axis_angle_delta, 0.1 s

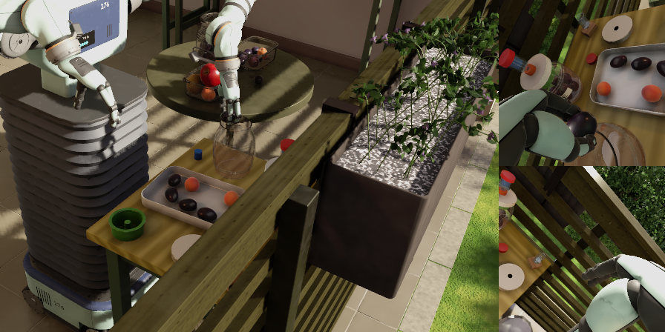R 431 -359 381, 0 0 -100, 100 0 0, 81, tips 13 -10 103, 18 89 104, 3 90 105. L 474 60 208, -25 16 -96, -84 46 29, 27, tips 14 -38 102, 18 -78 107, 3 -77 106. Base. Camera 1127 -1040 939, -37 73 -58, 86 50 8

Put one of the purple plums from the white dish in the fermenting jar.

right position: 0.0 0.0 0.0
left position: -0.4 3.7 0.5; rotation: 0.54 0.81 0.23 2.2; gripper: 1.2; thumb: 0.1 -1.1 -0.4; index: 0.0 0.6 0.1; middle: 0.1 0.7 -0.1
base: 0.0 0.0 0.0
